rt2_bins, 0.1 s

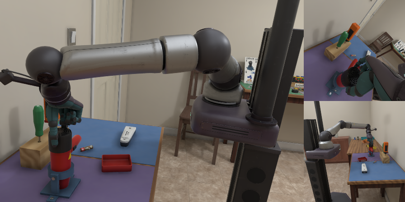R 475 394 167, 0 1 -100, 28 -96 -1, 43, tips 14 6 124, 16 84 125, 6 45 63, -10 43 56, -22 42 51. Base. Camera 96 907 463, 24 -93 -29, -96 -27 9

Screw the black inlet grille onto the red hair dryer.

0 128 128 128 127 128 170 130 128 128 128 128 128 128 128 128 130 128 128 129 128 127 129 128 128 128
